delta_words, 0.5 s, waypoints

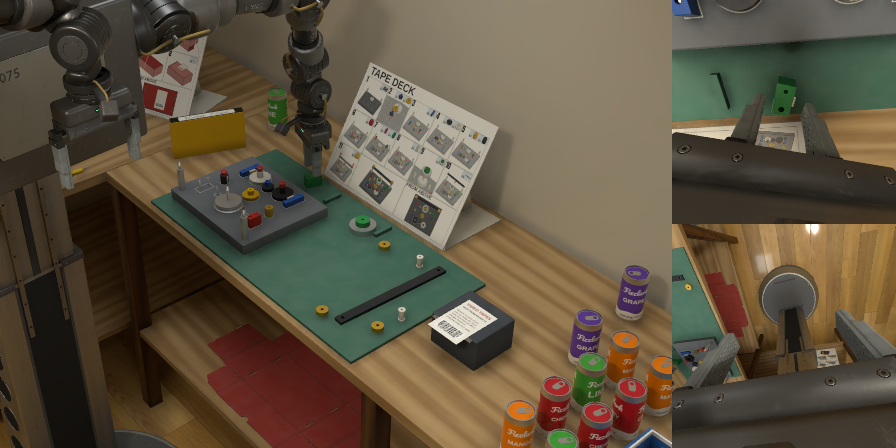R -361 801 1311, 0 100 0, -72 0 -70, 110. L -60 1274 2078, 0 100 0, -38 0 92, 42. Base. Camera 1335, 0 57 82, 100 0 0

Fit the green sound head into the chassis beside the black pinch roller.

R right 0 L down 28 away 1 tipaway 0 close 5 B500500500
